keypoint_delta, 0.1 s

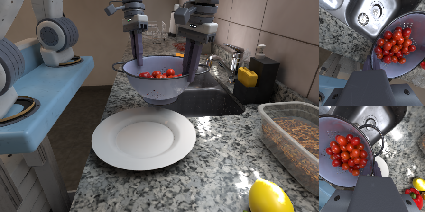R 73 184 499, -11 99 6, 74 13 -66, 8. L -71 186 640, 5 96 -26, 71 -22 -67, 6. Camera 506, -1 48 88, 100 2 0

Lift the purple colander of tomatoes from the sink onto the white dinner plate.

R471498438510501491497499501 L479499435487503506496499500
